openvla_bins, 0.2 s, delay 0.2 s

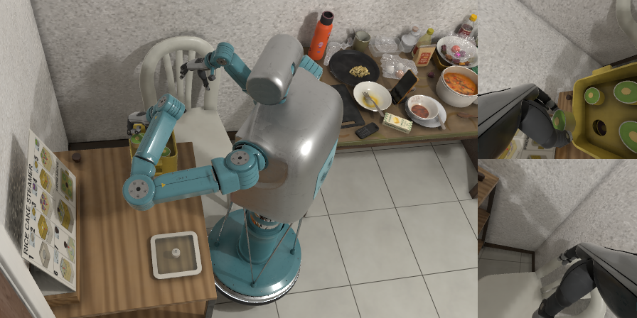R -177 -310 2025, -12 57 81, -88 -44 18, 96, tips 15 -12 123, 21 106 124, 4 106 125. L -343 -67 1700, -26 75 60, 85 47 -22, 24, tips 15 -18 124, 16 -70 125, 7 -44 63. Base. Camera 1624, 12 -57 -81

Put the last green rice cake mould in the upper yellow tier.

128 128 128 128 128 128 255 128 128 128 128 128 128 128 128 128 130 129 130 128 128 128 24 128 128 128 128 128 128 128 128 128 128 128 128
